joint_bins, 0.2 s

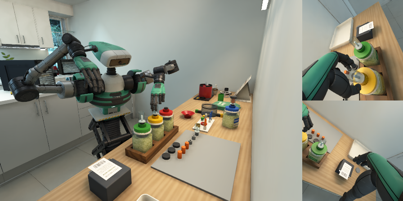R joints 116 70 -57 118 -84 98 -146, 424 -240 366, 0 -1 -100, 96 27 0, 96, tips 15 -12 123, 21 106 124, 4 106 125, -13 107 122, -28 104 102. L joints 137 52 -110 118 102 -52 19, 475 71 220, 0 0 -100, -68 73 0, 44, tips 15 -17 124, 24 -76 125, 6 -76 125, -10 -41 61, -22 -40 57. Torso joints 191. Base. Camera 1115 -442 491, -77 58 -27, 61 79 -1

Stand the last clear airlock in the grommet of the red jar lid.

128 128 128 128 128 128 128 255 128 128 128 128 128 128 128 128 128 128 128 128 128 128 128 131 128 135 123 137 120 124 126 128 131 128 128 125 128 128 127 128 128 129 129 128 128 129 128 128 128 128
